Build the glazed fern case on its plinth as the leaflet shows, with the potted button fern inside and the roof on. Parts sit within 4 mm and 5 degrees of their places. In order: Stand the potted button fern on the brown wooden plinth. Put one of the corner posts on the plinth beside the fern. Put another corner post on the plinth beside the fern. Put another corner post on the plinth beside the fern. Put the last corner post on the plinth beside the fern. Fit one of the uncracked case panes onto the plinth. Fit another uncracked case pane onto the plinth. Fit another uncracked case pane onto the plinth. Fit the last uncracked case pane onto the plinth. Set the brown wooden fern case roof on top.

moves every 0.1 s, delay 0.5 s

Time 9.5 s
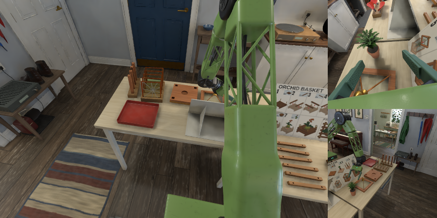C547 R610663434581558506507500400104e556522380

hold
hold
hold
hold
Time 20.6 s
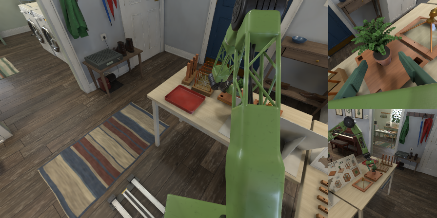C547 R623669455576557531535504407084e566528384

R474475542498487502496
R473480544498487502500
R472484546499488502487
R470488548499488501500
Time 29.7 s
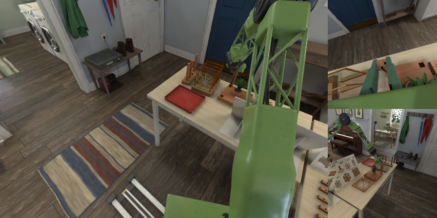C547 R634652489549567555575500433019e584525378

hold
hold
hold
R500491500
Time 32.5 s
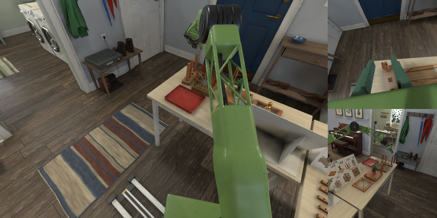C547 R569635545538567563586500449040e548547398

R503538508
R503536507
R503530506
R503524505
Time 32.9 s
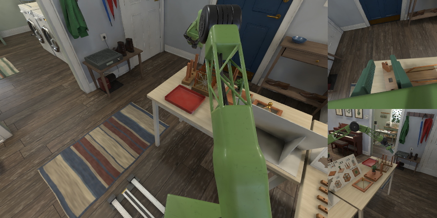C547 R570636546538567564586500449040e548548399

R502511502
R500504501
hold
R500500500500500500460
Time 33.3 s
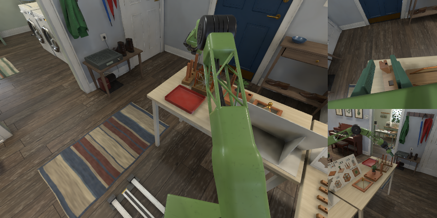C547 R571652548538567564586500449040e549558404

hold
hold
R500501500
hold
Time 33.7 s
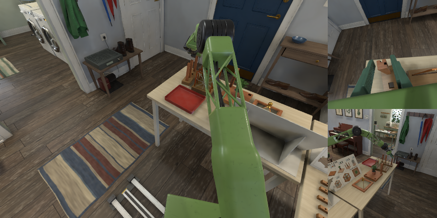C547 R571655549538567564586500449040e549560405

hold
hold
hold
R500486500
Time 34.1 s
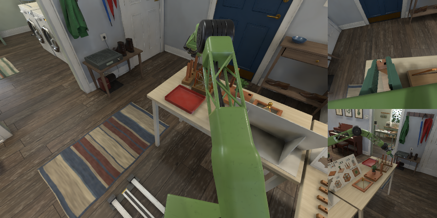C547 R571655549538567564586500449020e549560405

R500470499
R502455493
R505451487
R508451480500501500500
R510452474500501499500
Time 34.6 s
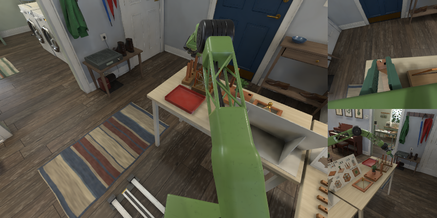C547 R571654549538567564586500449019e549559405

R511455471500501498500
R511455470500502498500
R511457469
R512458467500502499500
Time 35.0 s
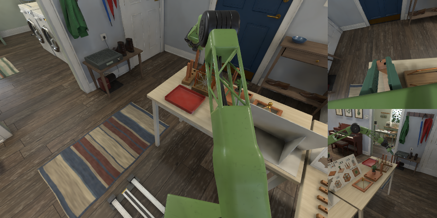C547 R573635545538567564586500449019e550545397

R514460464500503498500
R514463463500503497500
R516469459500504497500
R518477455500505496500
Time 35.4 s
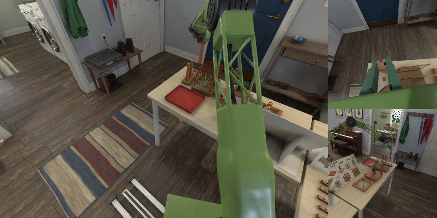C547 R577616533541566564585499447019e552527384

R519491453500505496500
R519505452500505496500
R518519454500505496500
R516528457500504496500
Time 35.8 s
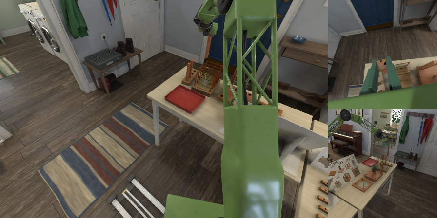C547 R583599517545564563583496444019e553511369

R515535461500503497500
R515538463500503498500
R513541465500503498500
R512543467
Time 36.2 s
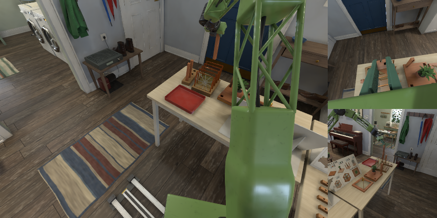C547 R591597497553560560579492439019e554500358

R512543468499502499500
R512543470499502499500
R510545473
R508544477500501499500
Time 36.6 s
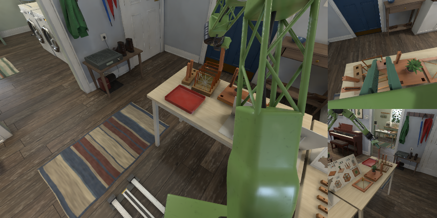C547 R597612480558557558576489435019e556500356

R505536486
R502527495
R501514498
R500505499
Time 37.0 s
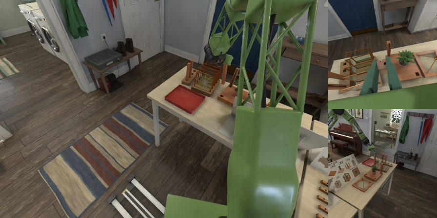C547 R602630466560557556574488434019e559504361

hold
hold
hold
hold
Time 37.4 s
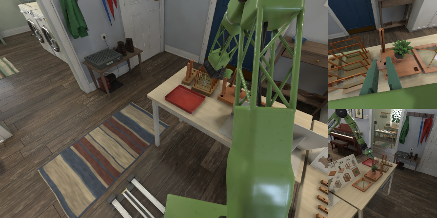C547 R604644461561556556573487433019e560509367

R500499500
hold
hold
R500500501
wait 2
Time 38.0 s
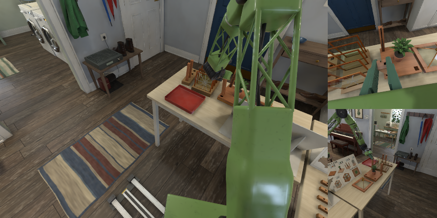C547 R604645461561556556573487433019e560509367

R499502500
R498505501
R498506501
R499504500
R497502499
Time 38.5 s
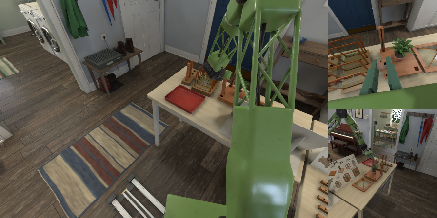C547 R604645461561556556573487433019e560509367

R496502500
R499503500500500502500
R504504500500500504500
R511507501499500508500
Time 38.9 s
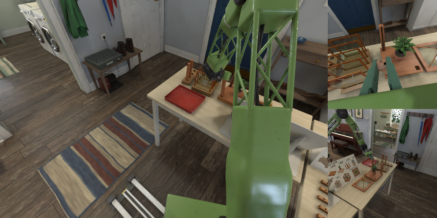C547 R603647461561556556573487433019e560511369

R516509501499500511500
R515508501499500512500
R511509500499499509500
R506506500
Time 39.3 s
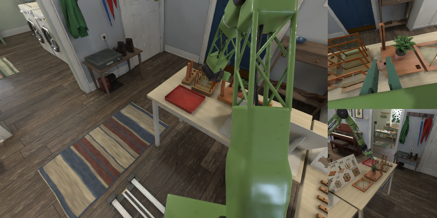C547 R603648461560557556573489433019e561511369

R502502500500500501500
hold
hold
R500500500500500500521
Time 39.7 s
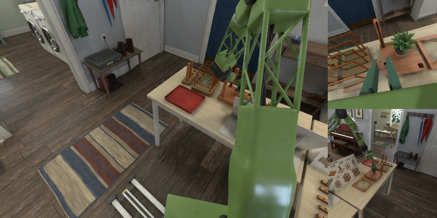C547 R609652462550567555575499433019e568510368

hold
hold
hold
R500497500
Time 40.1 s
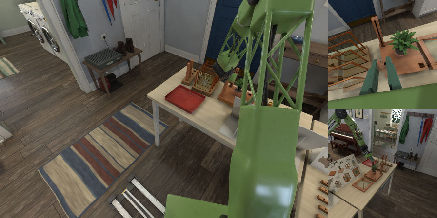C547 R609652462549567555575500433019e569511368

R500482500
R499468501
R492471506
R483484514
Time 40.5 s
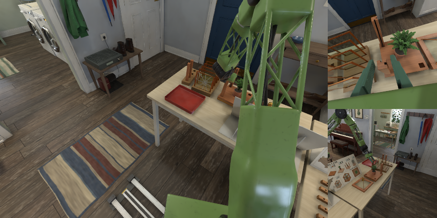C547 R609652462549567555575500433040e569511368

R471493523500499500500
R463493528
R459496531500498500500
R459496532500496500500
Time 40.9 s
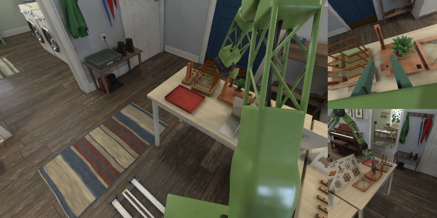C547 R608642463549567555575500433040e567505362

R459495532500495500500
R459496532500495500500
R458496533500494500500
R458495533500494500500
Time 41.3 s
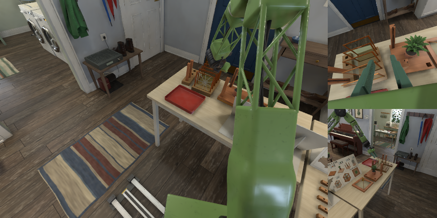C547 R594639474549567556576500435040e558507365

R459495532500495500500
R459496532501495500500
R460495531501495501500
R462496529500496501500
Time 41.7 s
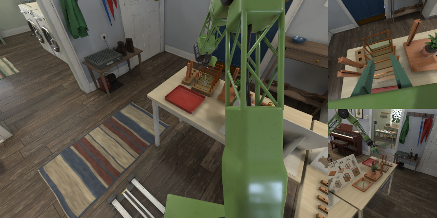C547 R576637488544567559580499441040e549512370

R470496523500497500500
R479497516
R490499508
hold
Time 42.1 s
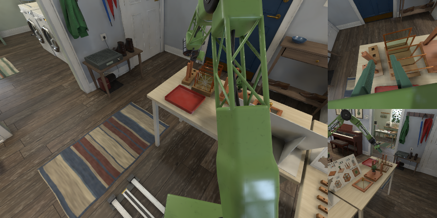C547 R558636502540567562584500447040e540517375

hold
R500499500
R500502501
R501514503
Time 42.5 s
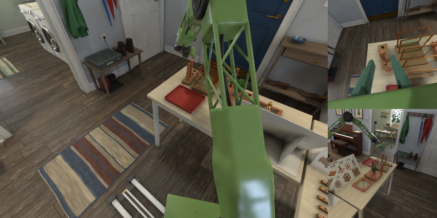C547 R549635510538568563586500449040e536521378

R502527505
R502536507
R502536507
R503530506
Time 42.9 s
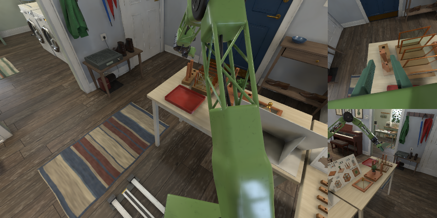C547 R549635510538567563586500449040e535521379

R503523504
R501512502
R500505501
hold
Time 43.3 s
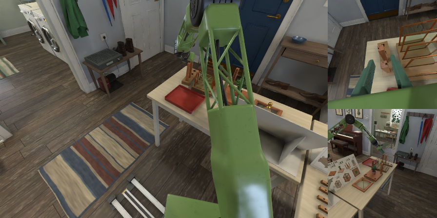C547 R549648512538568563586500449040e535530385

R501499500500500500460
hold
hold
hold
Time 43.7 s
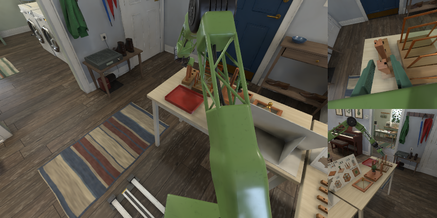C547 R550655514538568563586500449040e535534389

hold
hold
hold
hold
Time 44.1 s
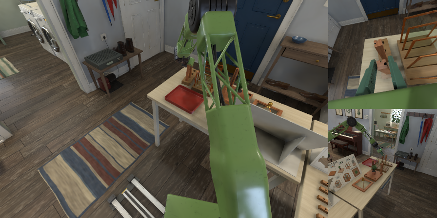C547 R550654514538568563586500449020e536534389

R500484500
R500467500
R501453498501499500500
R503449498501497500500
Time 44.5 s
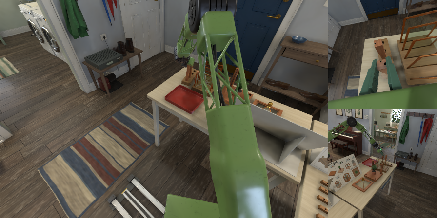C547 R550654514538568563586500449019e536534389

R505448496501492499500
R507451495502487498500
R510458493501483497500
R512463490500481496500
R517467486500481495500
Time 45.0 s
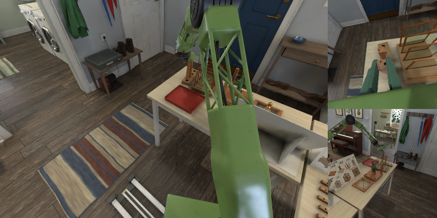C547 R550640513537567564586500450019e537524381

R521471483500482495500
R527472479499482495500
R531472475499483495500
R535476471499486496500
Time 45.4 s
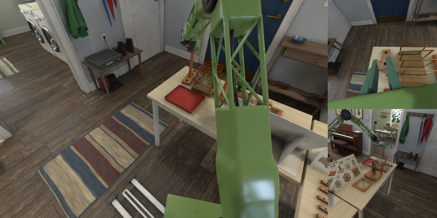C547 R554620511526565572595497468019e545511369

R536481471499489496500
R531487476499493497500
R522492482499496498500
R512497491
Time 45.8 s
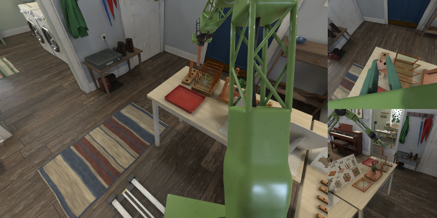C547 R564607503511564576599489495019e556500357

R504499497
hold
hold
hold
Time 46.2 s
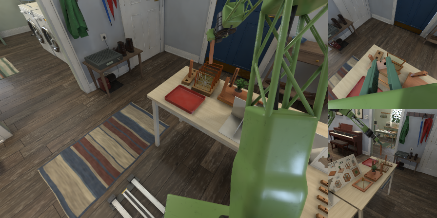C547 R578599491503564577598484509019e564493347

B496493502
B490482506
B483469510
B477459513
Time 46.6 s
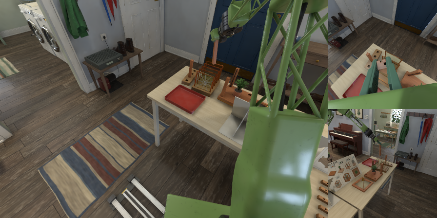C547 R580598490503564576598483510019e564493346

B472452516
B470448517
B469448517
B470452516
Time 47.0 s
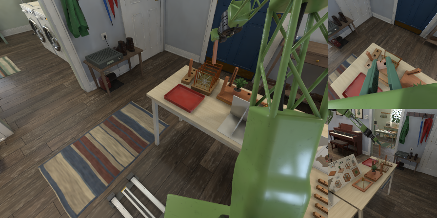C547 R580598490503565576598483510019e564493346

B474459514
B480469511
B487481507
B495492503
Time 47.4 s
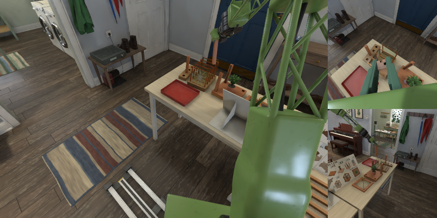C547 R580598490503565576598484510019e564493346

hold
hold
hold
hold
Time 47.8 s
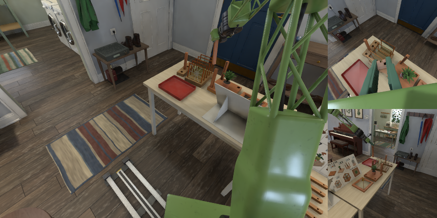C547 R580598490503564576598484510019e564493347

hold
hold
R508506493499497500500
R517514486498494500500
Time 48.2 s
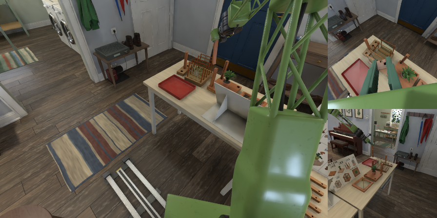C547 R579598490503564576598483510019e564493346

R527521478498490500500
R530528474497486500500
R530531473496483500500
R527532474495482500500
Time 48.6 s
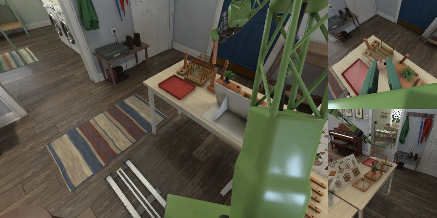C547 R581599489502565576598483512019e566493346

R524532476494481500500
R522533479494481499500
R520536480495481498500
R519538481495482498500
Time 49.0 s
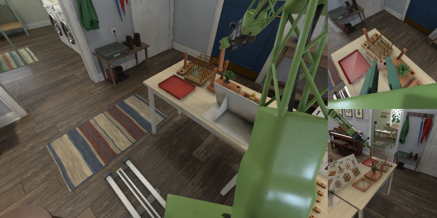C547 R593610479488568572594484531019e577494346

R518542484496487499500
R515545486498492500500
R509539491
R504528497
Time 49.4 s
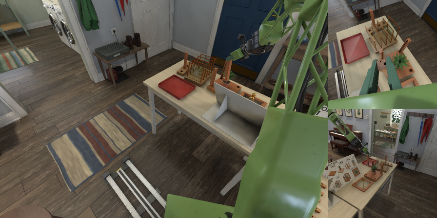C547 R602624469471573561581486556019e590500350

R501515499499500499500
hold
hold
hold
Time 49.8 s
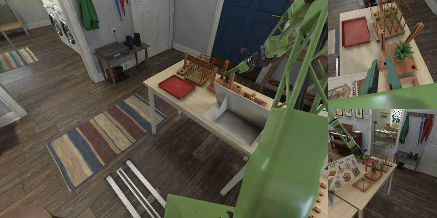C547 R608642463463575554573487567019e599509357

hold
R500500500
hold
R499501500
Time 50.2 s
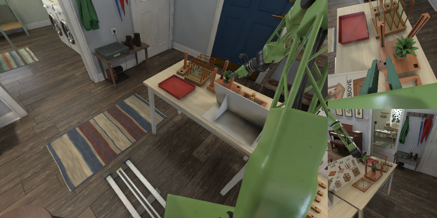C547 R609646463464576553573487568019e600511359

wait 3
R500502501
R500504502
R500505502
R499505501
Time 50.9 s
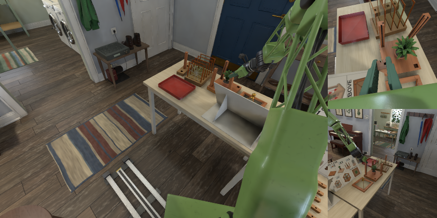C547 R608646463464576553573487568019e600511359

R497503500
R496502500
R499502500501500502500
R504504500501500504500
R511504500501500508500
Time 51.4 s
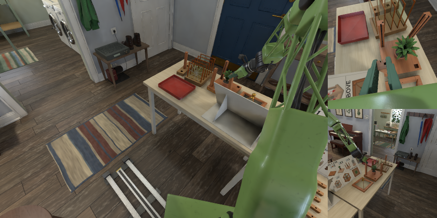C547 R608648463464576553573487568019e600512360

R516503499500500511500
R516506499500500511500
R511508500500500508500
R506505500501500504500
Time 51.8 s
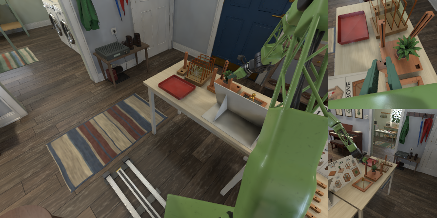C547 R608649463462575554573488567019e602514361

hold
hold
hold
R500501500500500500521
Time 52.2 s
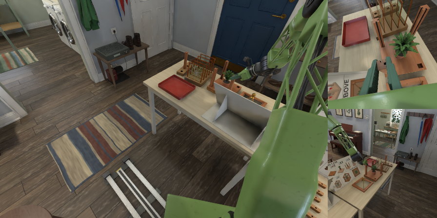C547 R613651463452569554574499567019e610520363

hold
hold
hold
hold
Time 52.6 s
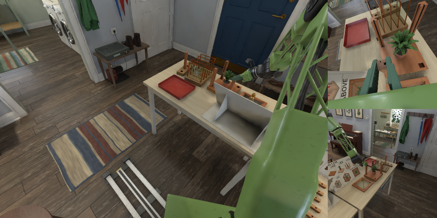C547 R614652463450567555574500567019e611520363

hold
R500490500
R500473500
R496467505
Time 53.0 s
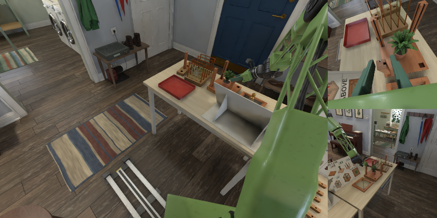C547 R614652463450567555574500567040e611520363

R489478514
R479493525500500499500
R472498535501501498500
R468499541502505497500
R468501544502510496500
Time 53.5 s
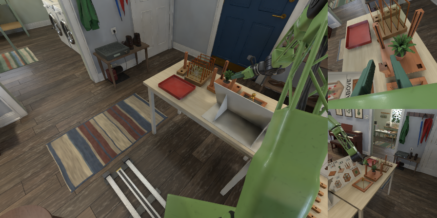C547 R614643464450567555574500567040e609516360

R469501542501515495500
R472500541501517495500
R474500539501518495500
R476501537501519496500
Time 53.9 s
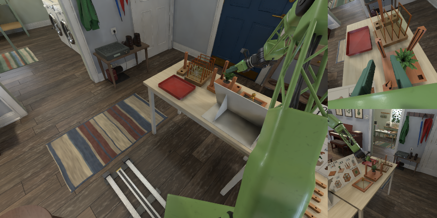C547 R603641478454568557576497565040e600517366

R477500534501519496500
R479501532501519496500
R480500531501519497500
R481500531500519498500
